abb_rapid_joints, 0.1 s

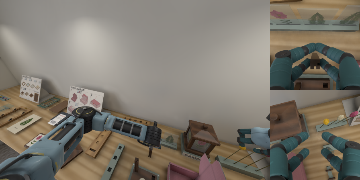R joints 62 73 -50 118 -113 89 -37, 506 -342 1140, 45 -11 -88, -24 -97 0, 23, tips 19 -19 131, 19 20 131, -19 20 131, -19 -20 131. L joints 74 28 -95 110 -134 82 -2, 473 43 968, 44 1 -90, 1 -100 0, 0, tips 19 6 127, 19 -4 126, -19 -14 130, -19 14 130. Torso joints 797. Base. Head 21 30. Camera 139 30 1522, 81 31 -51, 35 -94 0
T_ROB_R: MoveAbsJ [62.1,73.2,-49.5,118.4,-113.5,89.1,-37.0], vmax, fine, tool0;
T_ROB_R: g_MoveTo 23.5;
T_ROB_R: Set_thumb [19.0,-19.5,131.0];
T_ROB_R: Set_index [18.6,20.2,130.9];
T_ROB_R: Set_middle [-18.6,20.0,130.8];
T_ROB_R: Set_ring [-18.6,-19.7,130.9];
T_ROB_L: MoveAbsJ [73.9,27.9,-95.1,110.1,-134.3,81.5,-1.9], vmax, fine, tool0;
T_ROB_L: g_MoveTo 0.0;
T_ROB_L: Set_thumb [18.6,6.2,127.0];
T_ROB_L: Set_index [18.6,-4.2,126.3];
T_ROB_L: Set_middle [-18.6,-13.6,129.9];
T_ROB_L: Set_ring [-18.6,14.1,130.1];
Set_torso [796.8];
Set_base [0.0,0.0,0.0];
Set_head [20.7,30.2];

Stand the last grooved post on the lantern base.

T_ROB_R: g_MoveTo 23.6;
T_ROB_R: Set_thumb [19.0,-19.7,131.1];
T_ROB_R: Set_index [18.6,19.7,131.0];
T_ROB_R: Set_middle [-18.6,20.3,130.9];
T_ROB_R: Set_ring [-18.6,-20.0,131.0];
T_ROB_L: MoveAbsJ [75.6,28.3,-93.4,111.7,-132.0,83.6,-2.4], vmax, fine, tool0;
T_ROB_L: Set_thumb [18.6,10.2,128.0];
T_ROB_L: Set_index [18.6,-8.2,127.3];
T_ROB_L: Set_middle [-18.6,-6.6,126.9];
T_ROB_L: Set_ring [-18.6,6.1,127.1];
Set_base [-0.1,-0.1,0.0];
